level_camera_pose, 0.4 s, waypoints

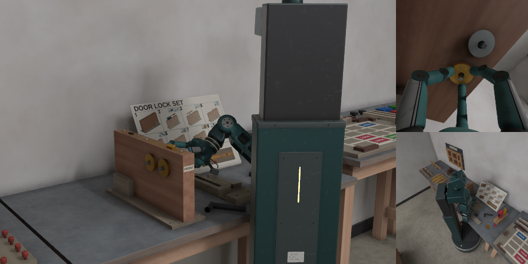R -91 436 1483, -80 -1 -61, 1 -100 1, 37, tips 0 -26 150, 23 13 151, -24 14 151. Base. Camera 592, 0 23 97, 100 0 0
R477609621420499439501400501037t500500500i500500500m500500500 B500500500

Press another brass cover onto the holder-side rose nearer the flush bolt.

R477609621421499439501400501034t500495501i501501499m499501499 B500500501
